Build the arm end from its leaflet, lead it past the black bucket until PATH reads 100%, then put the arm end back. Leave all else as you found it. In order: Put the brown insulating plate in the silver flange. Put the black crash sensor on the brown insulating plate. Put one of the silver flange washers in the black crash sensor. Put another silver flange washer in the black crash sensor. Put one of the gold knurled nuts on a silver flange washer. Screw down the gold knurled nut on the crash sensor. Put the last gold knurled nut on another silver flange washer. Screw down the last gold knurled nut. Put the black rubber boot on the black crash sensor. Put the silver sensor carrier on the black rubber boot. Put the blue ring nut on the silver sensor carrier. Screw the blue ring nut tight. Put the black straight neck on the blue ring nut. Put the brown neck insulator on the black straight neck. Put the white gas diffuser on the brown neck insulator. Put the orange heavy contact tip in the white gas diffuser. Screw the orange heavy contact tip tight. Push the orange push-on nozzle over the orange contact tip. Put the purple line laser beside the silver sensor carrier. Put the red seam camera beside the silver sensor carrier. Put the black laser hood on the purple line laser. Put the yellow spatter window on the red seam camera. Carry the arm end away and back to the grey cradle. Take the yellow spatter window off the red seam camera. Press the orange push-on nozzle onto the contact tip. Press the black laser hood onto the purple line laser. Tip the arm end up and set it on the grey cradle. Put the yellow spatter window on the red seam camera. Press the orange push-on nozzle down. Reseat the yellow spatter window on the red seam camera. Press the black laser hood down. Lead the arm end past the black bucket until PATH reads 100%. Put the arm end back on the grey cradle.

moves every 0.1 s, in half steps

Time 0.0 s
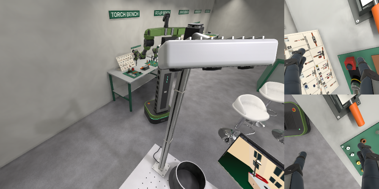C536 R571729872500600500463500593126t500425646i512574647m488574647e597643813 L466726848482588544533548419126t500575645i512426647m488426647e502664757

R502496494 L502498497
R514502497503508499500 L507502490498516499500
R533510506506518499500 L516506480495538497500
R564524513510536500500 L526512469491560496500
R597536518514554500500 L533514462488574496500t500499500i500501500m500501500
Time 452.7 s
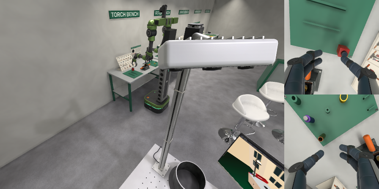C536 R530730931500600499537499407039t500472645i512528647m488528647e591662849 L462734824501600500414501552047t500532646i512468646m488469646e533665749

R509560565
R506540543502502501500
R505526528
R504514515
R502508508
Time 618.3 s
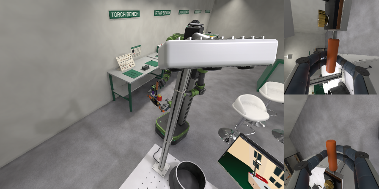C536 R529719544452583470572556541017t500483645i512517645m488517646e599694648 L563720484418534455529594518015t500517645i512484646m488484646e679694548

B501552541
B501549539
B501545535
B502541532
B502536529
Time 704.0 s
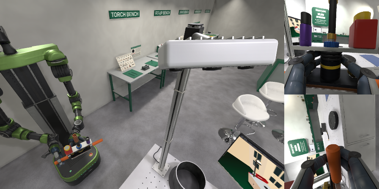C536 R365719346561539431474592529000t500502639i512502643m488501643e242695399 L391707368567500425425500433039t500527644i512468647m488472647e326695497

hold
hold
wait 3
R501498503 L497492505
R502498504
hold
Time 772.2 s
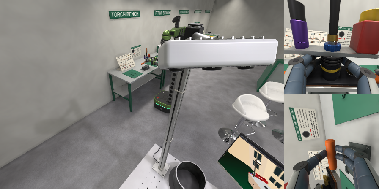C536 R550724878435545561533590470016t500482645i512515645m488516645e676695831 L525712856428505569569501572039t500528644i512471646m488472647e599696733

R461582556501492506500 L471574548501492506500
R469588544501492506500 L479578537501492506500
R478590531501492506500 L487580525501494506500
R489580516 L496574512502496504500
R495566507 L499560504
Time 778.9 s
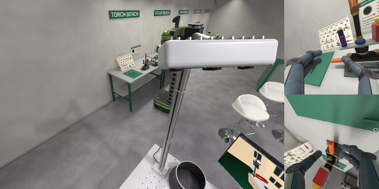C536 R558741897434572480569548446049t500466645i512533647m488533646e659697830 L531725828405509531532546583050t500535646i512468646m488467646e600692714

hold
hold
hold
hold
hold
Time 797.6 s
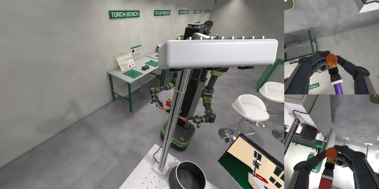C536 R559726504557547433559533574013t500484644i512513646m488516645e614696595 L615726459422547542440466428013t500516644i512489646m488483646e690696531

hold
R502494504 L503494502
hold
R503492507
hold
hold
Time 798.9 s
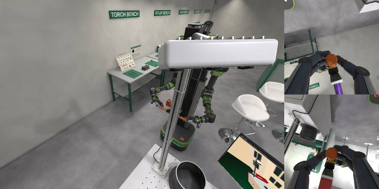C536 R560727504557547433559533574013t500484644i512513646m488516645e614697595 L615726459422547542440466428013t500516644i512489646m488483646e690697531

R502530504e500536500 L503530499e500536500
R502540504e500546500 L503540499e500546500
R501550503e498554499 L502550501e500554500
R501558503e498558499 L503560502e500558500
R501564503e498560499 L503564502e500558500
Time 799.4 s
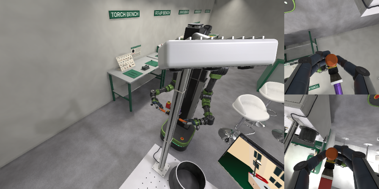C536 R560735504557547433559533574013t500484644i512513646m488516645e614705595 L615735459422547542440466428013t500516644i512489646m488483646e690705531

R501564503e498560499 L503564502e500558500
R501560503e498560499 L502560501e500558500
R501556503e500560500 L502556501e500560500
R501554503e500560500 L502554501e500560500
R501554503e500560500 L502554501e500560500
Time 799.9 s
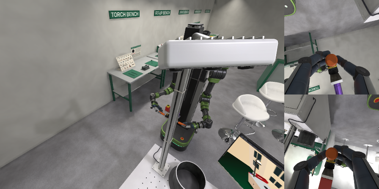C536 R560748504557547433559533574013t500484644i512513646m488516645e614716595 L615748459422547542440466428013t500516644i512489646m488483646e690717531

R501556503e500560500 L502556501e500560500
R501554503e500560500 L504554501e500560500
R501556503e500560500 L504556501e499560502
R501554503e500560500 L504554501e501560503
R501556503e500560500 L502556501e502560501
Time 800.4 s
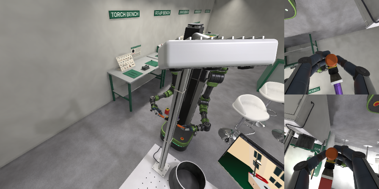C536 R560759504557547433559533574013t500484644i512513646m488516645e614728595 L615759459422547542440466428013t500516644i512489646m488483646e690728531

R501554503e500560500 L502554501e502560501
R501552503e500560500 L502554501e500560500
R501554503e500560500 L502556501e500560500
R502554504e500560500 L502554501e500560500
R502554504e500560500 L503554502e501560503
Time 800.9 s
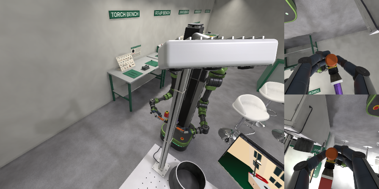C536 R560770504557547433559533574013t500484644i512513646m488516645e614739595 L615770459422547542440466428013t500516644i512489646m488483646e690739531

R501556503e500560500 L503554502e501560503
R501554503i500473485e500560500 L503554502e501560503
R501556503e500560500 L503556499e500560500
R501556503e500560500 L503556499m500528486e500560500
R501554503e500560500 L503554499e500560500
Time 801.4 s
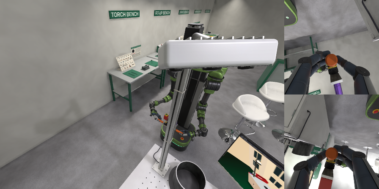C536 R560782504557547433559533574013t500484644i512513646m488516645e614751595 L615782459422547542440466428013t500516644i512489646m488483646e690751531

R501554503e500560500 L502554501e502560501
R501554503e500560500 L502556501e502560501
R501554503e500560500 L502556501e502560501
R501556503e500560500 L502556501e500560500
R501554503e500560500 L503554499e500560500
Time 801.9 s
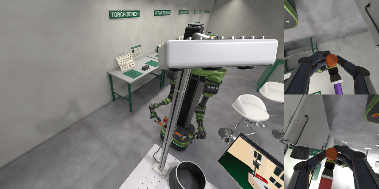C536 R560793504557547433559533574013t500484644i512513646m488516645e614762595 L615793459422547542440466428013t500516644i512489646m488484646e690762531

R501556503e500560500 L503554499e500560500
R501554503e500560500 L503554499e501560503
R501554503e500560500 L502556501e501560503
R501552503e500560500 L502554501e501560503
R501548503e500560500 L502548501e501560503
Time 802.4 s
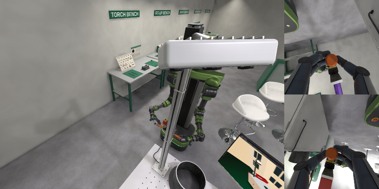C536 R560804504557547433559533574013t500484644i512513646m488516645e614773595 L615804459422547542440466428013t500516644i512489646m488484646e690774531

R501540503e500558500 L502540501e501556503
R501530503e500546500 L502528501e501546503
R501518503e500530500 L502518501e501530503
hold
hold
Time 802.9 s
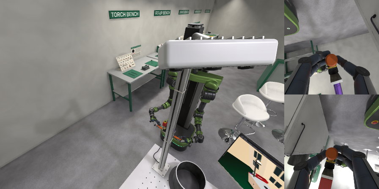C536 R560811504557547433559533574013t500484644i512513646m488516645e614781595 L615811459422547542440466428013t500516644i512489646m488484646e690782531

hold
L503498499
hold
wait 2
B501503500
R499496502 B503513500
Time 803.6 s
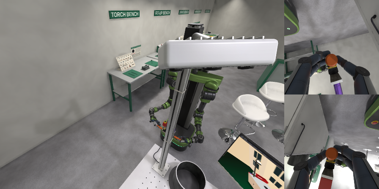C536 R560811504557547433559533574013t500484644i512513646m488516645e615782595 L615811459422547542440466428013t500516644i512489646m488484646e691782531

L503496499500498500500 B506527500
B508540500
L508498496 B510551500
B512559500
B514564500
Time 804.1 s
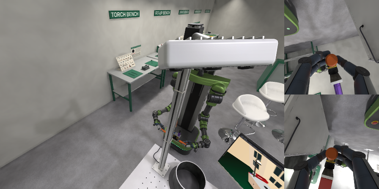C536 R573811488557547433559533574013t500484644i512513646m488516645e628782578 L628811442422547542440466427013t500516644i512489646m488483646e704782514

B514565500
B513563500
Lt500475488m500528485 B512558500
B511550500
B508539500
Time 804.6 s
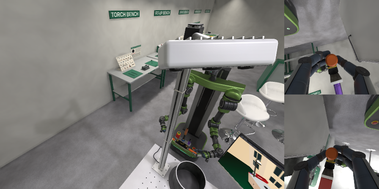C536 R593811463557548433559533574013t500484644i512513646m488516645e647782554 L648811417422546542440466427013t500516644i512489646m488484645e724782490

B505526500
B503513500
B501507500
B500510500
Rt500526487i500473484m500476488 B500520500
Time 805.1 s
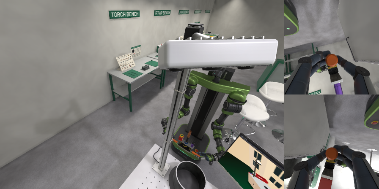C536 R598812457557547433559533573013t500484644i512513646m488516645e653782547 L653811411422547542440466427013t500516644i512489646m488484645e730782484

B500530500
B500539500
B501547500
B501554500
B501560500
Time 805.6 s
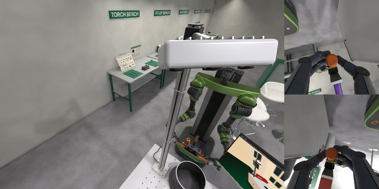C536 R614811443557547433559533574013t500484644i512513646m488515645e669782534 L669811398422547542440466427013t500516644i512489646m488484645e745782470

B500565500
B501570500
B501573501
B501574501
B500574500
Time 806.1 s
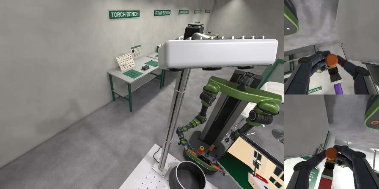C536 R642811420557547433559533574013t500484644i512513646m488515645e696782511 L697811375422547542441466427013t500516644i512489646m488484645e773782448

B501574500
B501572500
B501568500
B500563500
B500558500
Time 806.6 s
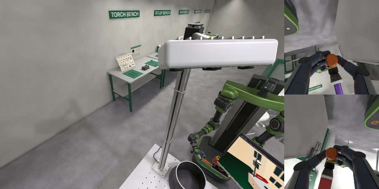C536 R669811397557547433559533574013t500484644i512513646m488515645e724782488 L724811352422547542441466427013t500516644i512489646m488484645e800782425

B500552500
B501544500
B501535501
B501526500
B500517500
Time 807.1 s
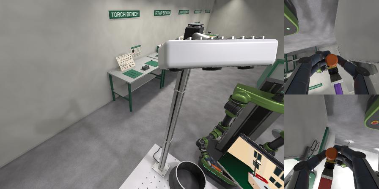C536 R686811384557547433559533574013t500484644i512513646m488515645e740782474 L741811338422547542441466427013t500516644i512489646m488484645e816782411

B500508500
hold
hold
hold
hold
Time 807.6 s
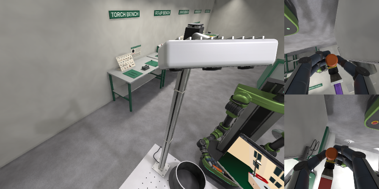C536 R687811383557547433559533574013t500484644i512513646m488515645e741782473 L742811337422547542441466427013t500516644i512489646m488484645e818782410

hold
R501492503506500495500 L502492501506500495500
R501492503514500490500 L502490501512500489500
R499490502520500485500 L502488501519500484500
R499488502523500482500 L503490499523500482500
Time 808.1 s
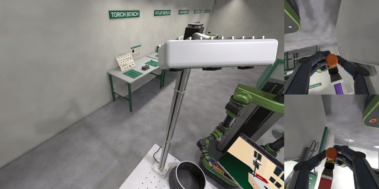C536 R687811383559548436560527575013t500483644i512513646m488515645e741782473 L742811337424548544439472426013t500516644i512489646m488484645e818782409

R499488502523500482500 L503488499524500480500
R499486502523500482500 L502490501524498480500
R501488503524500483500 L502488501524498480500
R501488503524500483500 L503488499523498482500
R501488503523500482500 L501488498523500482500
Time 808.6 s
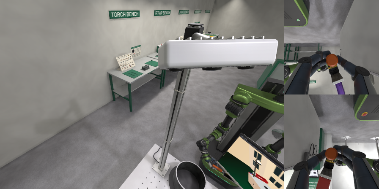C536 R687810383566550443562507578013t500483644i512512646m488515645e737782471 L742810338430550552437492423013t500517644i512489646m488485645e817782405

R499488502523500482500 L501488498523500482500
R499488502521500483500 L501488498523500482500
R499488502521500483500 L503488499521500480500
R501488503520500485500t500528486m500478490 L503488499520500482500
R501490503518500488500 L503490499517500485500t500473486i500521489m500526487
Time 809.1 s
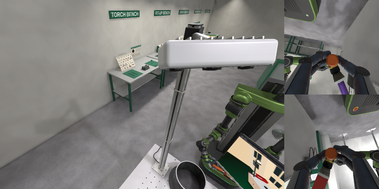C536 R687809383572549450562487577013t500483645i512512646m488514644e733783469 L742808338436550559438512423012t500517645i512491645m488485644e816783400

R501490503514498490500 L503490499512500489500
R499492502509498494500m500480491 L502492501507502493500t500472486i500515493m500525488
Rt500530484m500482492 Lt500472485i500504499m500526487
R499496502503500499500 L500494500501500498500i500501500
L500496500501500498500
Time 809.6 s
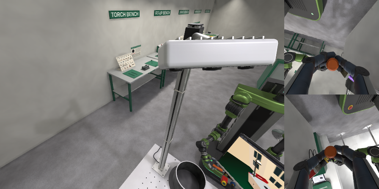C536 R687808383575548454561479576014t500482645i512513646m488512644e730783467 L743808338439549563438520424006t500516644i512501642m488485644e815783398

hold
Lm500528486
hold
hold
B500496500
Li500501500 B500484500
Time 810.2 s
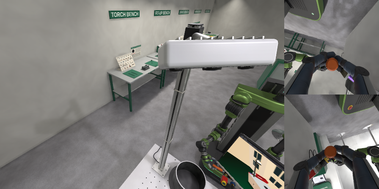C536 R687808383574549454561478576014t500482645i512513646m488512644e730783468 L742808338440549563438521424006t500515644i512500642m488484644e814783398

B500467500
B500453500
B499445500
Rm500483493 B499445499
R502494501 B500453500
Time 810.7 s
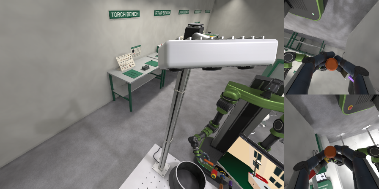C536 R669808398575548454561478576014t500482645i512513646m488512644e712783482 L725808353440549563438521425006t500515644i512499642m488483644e797783412

B500467500
B500485500
hold
L507496497i500501500m500530485
hold
